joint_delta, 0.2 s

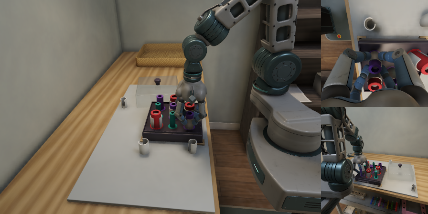R joints 78 -87 3 136 1 40 52, 360 -128 95, 2 -1 -100, 71 -70 2, 34, tips 0 -25 157, 25 0 158, 0 28 158, -27 0 157. Torso joints 578. Base. Camera 370 536 552, 12 -84 -52, -99 -12 -4

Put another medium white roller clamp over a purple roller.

R500500479494500527499512t500492500i507500499m500507500r492500500
